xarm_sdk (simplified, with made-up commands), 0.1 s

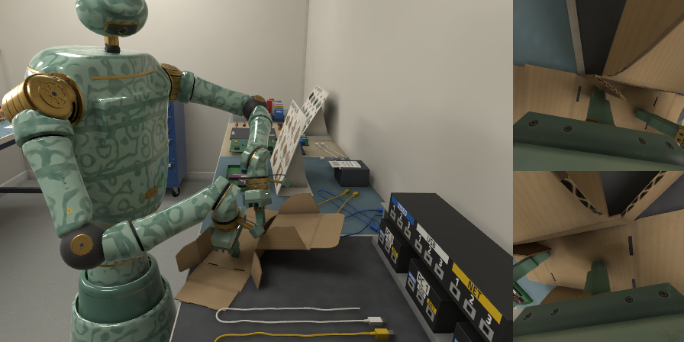R 431 -52 818, 0 39 -92, 2 -92 -39, 0. L 462 71 822, 21 -31 -93, 2 -95 32, 0. Base. Camera 748 -819 1340, -30 89 -34, 94 33 2
right.set_servo_cartesian([431.0, -52.1, 817.7, -156.9, -0.3, 0.8])
right.set_gripper_position(0)
left.set_servo_cartesian([462.0, 70.9, 822.4, 161.0, -11.4, 4.9])
left.set_gripper_position(0)
base.move(0.0, 0.0, 0.0)

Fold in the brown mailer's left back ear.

right.set_servo_cartesian([431.1, -52.9, 811.2, -157.4, -0.1, 0.8])
right.set_gripper_position(2)
left.set_servo_cartesian([465.5, 67.6, 821.9, 160.8, -11.4, 4.9])
